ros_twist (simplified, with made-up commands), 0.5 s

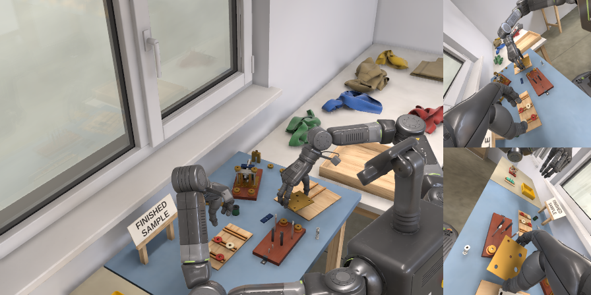R 465 -93 110, -1 0 -100, 16 99 0, 81, tips 14 -1 125, 24 95 126, 6 95 126, -10 43 56, -22 42 51. L 452 255 248, 0 0 -100, -25 97 0, 39, tips 15 -20 125, 24 -74 125, 7 -74 126, -10 -40 66, -22 -39 59. Base. Camera -361 931 1167, 64 -54 -54, -67 -75 -4

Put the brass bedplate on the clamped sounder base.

right_twist: {linear: {x: -0.013, y: 0.044, z: 0.012}, angular: {x: 0.00, y: 0.00, z: 0.72}}
right_gripper: {position: 0.067}
right_thumb: {thumb_x: 0.002, thumb_y: 0.000, thumb_z: 0.000}
right_index: {index_x: 0.000, index_y: 0.000, index_z: 0.000}
right_middle: {middle_x: 0.000, middle_y: 0.000, middle_z: 0.000}
right_ring: {ring_x: 0.000, ring_y: 0.000, ring_z: 0.000}
right_little: {little_x: 0.000, little_y: 0.000, little_z: 0.000}
left_twist: {linear: {x: 0.000, y: 0.000, z: 0.000}, angular: {x: 0.00, y: 0.00, z: 0.00}}
left_gripper: {position: 0.039}
left_thumb: {thumb_x: 0.000, thumb_y: 0.000, thumb_z: 0.000}
left_index: {index_x: 0.000, index_y: 0.000, index_z: 0.000}
left_middle: {middle_x: 0.000, middle_y: 0.000, middle_z: 0.000}
left_ring: {ring_x: 0.000, ring_y: 0.000, ring_z: 0.000}
left_little: {little_x: 0.000, little_y: 0.000, little_z: 0.000}
cmd_vel: {linear: {x: 0.000, y: 0.000}, angular: {z: 0.000}}
